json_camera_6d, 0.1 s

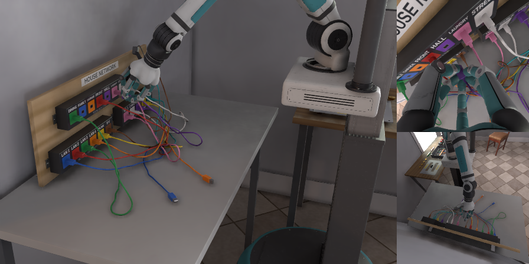R -226 -118 1484, -53 68 51, 78 62 -2, 14, tips 0 -22 146, 13 -3 146, 9 8 142, -8 7 142, -12 -3 145. Base. Camera 707, 3 -91 -41
{"arm": {"position": [-0.226, -0.118, 1.484], "rotation": [0.330, -0.390, 0.860, 0.782, 0.623, -0.018], "gripper": 0.014, "thumb": [0.000, -0.022, 0.146], "index": [0.013, -0.003, 0.146], "middle": [0.009, 0.008, 0.142], "ring": [-0.008, 0.007, 0.142], "little": [-0.012, -0.003, 0.145]}, "base": [0.000, 0.000, 0.000]}

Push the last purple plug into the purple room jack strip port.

{"arm": {"position": [-0.250, -0.115, 1.492], "rotation": [0.331, -0.386, 0.861, 0.776, 0.630, -0.017], "gripper": 0.019, "thumb": [0.000, 0.008, 0.125], "index": [-0.027, 0.008, 0.108], "middle": [-0.013, -0.018, 0.114], "ring": [0.014, -0.019, 0.113], "little": [0.026, 0.008, 0.109]}, "base": [0.000, 0.000, 0.000]}
